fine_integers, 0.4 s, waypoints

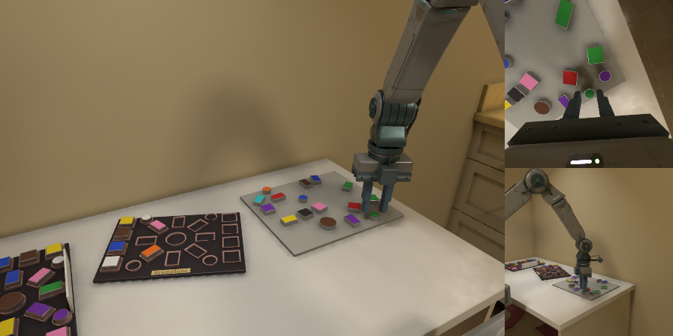R 505 -221 40, 0 1 -100, -45 -89 -1, 29. Base. Camera 31 319 469, 80 -40 -45, -45 -89 -1
50523,-22086,3955,-30430,7281,63,2912,0,0,0

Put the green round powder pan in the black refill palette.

50201,-22081,2533,-30426,7285,75,2911,-1,0,-1
